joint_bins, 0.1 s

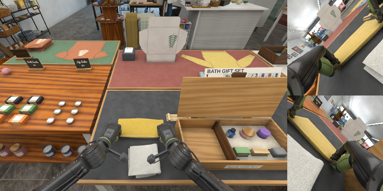R joints 8 25 -44 112 -20 -52 44, 468 -88 26, 43 0 -90, 87 26 42, 0, tips 16 31 124, 24 46 124, 6 46 125, -10 43 56, -22 41 51. L joints 9 34 -44 113 -15 -49 48, 471 132 26, 42 -1 -91, -88 25 -41, 0, tips 16 -32 124, 24 -46 124, 6 -44 124, -10 -43 56, -22 -42 51. Torso joints 464. Base. Head 0 43. Camera 104 0 638, 73 0 -68, 0 -100 0

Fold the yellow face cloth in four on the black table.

128 128 128 129 127 128 128 0 128 128 128 128 128 128 128 128 128 128 128 128 128 128 128 128 128 128 128 128 128 128 1 128 128 128 128 128 128 128 128 128 128 128 128 128 128 128 128 128 128 128 128 128
